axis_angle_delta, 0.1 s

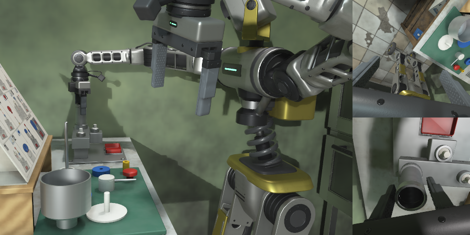R 504 -533 163, 0 0 -100, -26 97 0, 56. L 380 375 351, 0 -25 -97, 34 -91 24, 110. Base. Camera 544 894 416, -29 -94 -19, -96 29 4

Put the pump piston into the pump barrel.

right position: 0.0 0.0 0.6; rotation: -0.40 -0.21 -0.89 0.1
left position: 0.0 0.0 0.0
base: 0.0 0.0 0.0
